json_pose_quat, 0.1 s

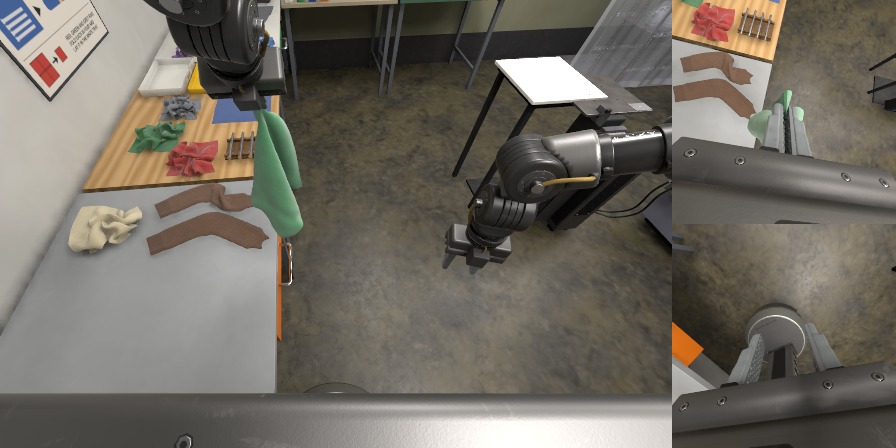R 421 -281 1039, -1 0 -100, -23 -97 0, 50. L 587 137 1339, 61 7 -79, 12 -99 0, 5. Base. Head 0 54. Camera 123 0 1617, 58 0 -81, 0 -100 0
{"right": {"position": [0.421, -0.281, 1.039], "rotation": [0.002, -0.993, 0.116, 0.003], "gripper": 0.050}, "left": {"position": [0.587, 0.137, 1.339], "rotation": [0.018, -0.944, -0.056, -0.323], "gripper": 0.005}, "base": [0.000, 0.000, 0.000], "head": [0.001, 0.950]}

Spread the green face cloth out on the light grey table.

{"left": {"rotation": [0.018, -0.944, -0.055, -0.323], "gripper": 0.000}, "head": [0.002, 0.949]}
